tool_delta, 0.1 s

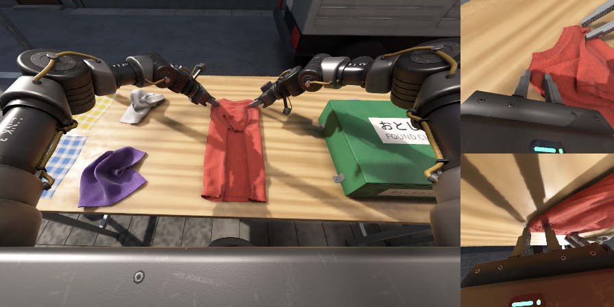R 109 496 606, -54 74 40, -59 0 -81, 28. L -70 498 616, 57 74 35, 53 -1 -85, 28. Base. Head 0 56. Camera 1318, 0 83 56, 100 0 0

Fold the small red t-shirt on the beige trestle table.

R500506501500500500490 L500507501500500500491 B500500500
